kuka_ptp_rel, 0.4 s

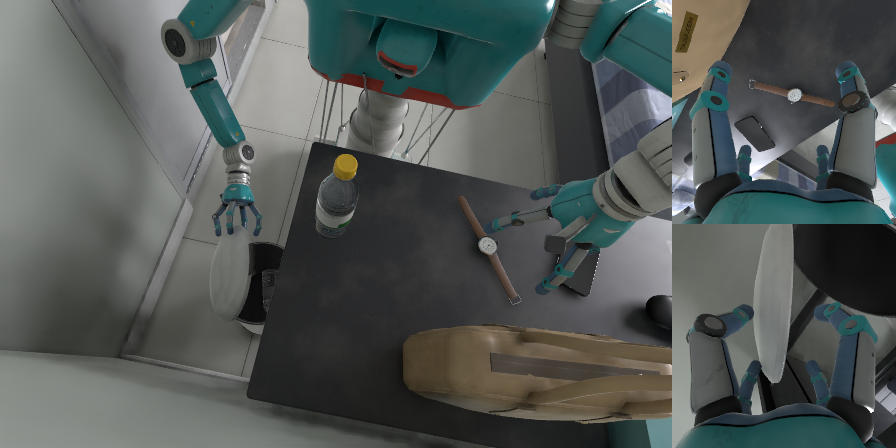R joints 9 48 -58 86 -89 -39 58, 427 -318 479, 94 21 -28, -18 97 15, 86, tips 0 -49 123, 49 0 123, 0 50 123, -50 0 123. L joints 100 58 -65 92 -76 103 -32, 499 214 929, -1 0 -100, 0 -100 0, 126, tips 0 73 123, 73 0 123, 0 -73 123, -73 0 123. Torso joints 263. Camera 732 -90 1348, -41 3 -91, -18 98 11

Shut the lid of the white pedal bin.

R: PTP_REL {A1 0.46, A2 -5.02, A3 -0.34, A4 -2.15, A5 5.66, A6 1.77, A7 -22.40}
R: GRIP(85.9)
L: PTP_REL {A1 -0.03, A2 0.02, A3 0.00, A4 0.05, A5 0.00, A6 -0.02, A7 0.02}
